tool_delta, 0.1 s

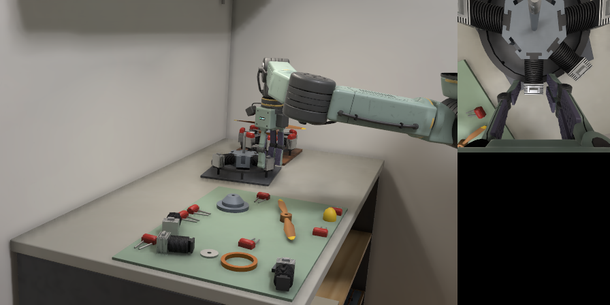R 129 380 1490, -1 100 0, 66 0 75, 48. Base. Camera 442, 1 24 97, 100 -5 0

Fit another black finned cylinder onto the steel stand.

R500500496 B500500500
